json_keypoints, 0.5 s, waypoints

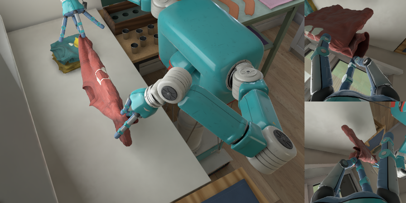R 452 -217 1126, 2 69 -73, 1 73 69, 0, tips 0 -3 124, 83 0 119, 0 8 128, -83 0 119. L 479 200 1132, 44 -46 -77, -53 56 -63, 0, tips 0 2 123, 75 0 122, 0 -5 127, -83 0 119. Base. Camera 662 646 1799, -32 -52 -79, -86 51 1
{"right": {"points": [449.6, -299.1, 1213.0, 451.9, -223.8, 1119.0, 452.2, -209.3, 1132.8], "thumb": [0.0, -3.1, 124.0], "index": [83.0, 0.0, 118.8], "middle": [0.0, 7.7, 127.9], "ring": [-83.0, 0.0, 118.9]}, "left": {"points": [426.7, 254.5, 1224.5, 474.1, 205.3, 1125.3, 484.8, 194.1, 1138.0], "thumb": [0.0, 2.4, 123.2], "index": [75.4, 0.0, 121.8], "middle": [0.0, -5.2, 127.4], "ring": [-83.0, 0.0, 118.9]}, "base": [0.0, 0.0, 0.000]}

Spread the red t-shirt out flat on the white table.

{"right": {"points": [417.9, -294.6, 1173.3, 419.2, -222.1, 1077.2, 419.5, -207.2, 1090.5], "thumb": [0.0, 23.1, 103.7], "index": [85.3, 0.0, 116.8], "middle": [0.0, -36.4, 91.3], "ring": [-85.4, 0.0, 116.9]}, "left": {"points": [397.2, 252.8, 1186.3, 441.0, 208.2, 1083.4, 452.4, 196.7, 1095.1], "thumb": [0.0, -21.6, 104.4], "index": [75.5, 0.0, 121.7], "middle": [0.0, 39.3, 91.6], "ring": [-84.7, 0.0, 117.6]}}
